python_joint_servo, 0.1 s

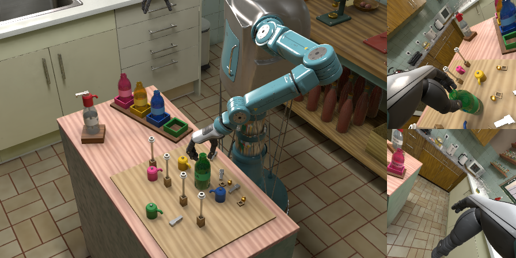R joints 26 123 -38 132 81 -30 39, 357 -426 1124, 0 0 -100, 100 0 0, 96, tips 15 -12 123, 21 106 124, 4 106 125. L joints 44 110 -69 117 93 -23 0, 342 488 1028, 0 0 -100, -99 17 0, 29, tips 15 -25 125, 24 -69 126, 7 -70 126. Torso joints 395. Base. Camera 609 1622 2098, -16 -76 -63, -98 20 0
right.servo_j([0.460, 2.140, -0.660, 2.300, 1.420, -0.520, 0.685])
right.gripper.move(0.096)
right.move_thumb(0.015, -0.012, 0.123)
right.move_index(0.021, 0.106, 0.124)
right.move_middle(0.004, 0.106, 0.125)
left.servo_j([0.773, 1.927, -1.203, 2.049, 1.622, -0.397, -0.009])
left.gripper.move(0.029)
left.move_thumb(0.015, -0.025, 0.125)
left.move_index(0.024, -0.069, 0.126)
left.move_middle(0.007, -0.070, 0.126)
torso.move(0.395)
base.move(0.000, 0.000, 0.000)

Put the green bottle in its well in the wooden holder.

left.servo_j([0.773, 1.925, -1.202, 2.047, 1.622, -0.398, -0.010])
left.gripper.move(0.019)
left.move_thumb(0.015, -0.031, 0.125)
left.move_index(0.024, -0.063, 0.126)
left.move_middle(0.007, -0.064, 0.126)
